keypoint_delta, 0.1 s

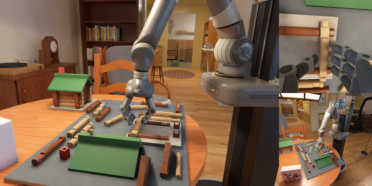R -3 331 787, -7 100 1, -98 -7 20, 29, tips 0 -29 176, 30 24 178, 0 24 177, -30 24 177. Base. Camera 404, 0 27 96, 100 -2 0

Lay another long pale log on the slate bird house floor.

R488484514496500499506501501t500501500i500502500m500501501r500501501 B500500500
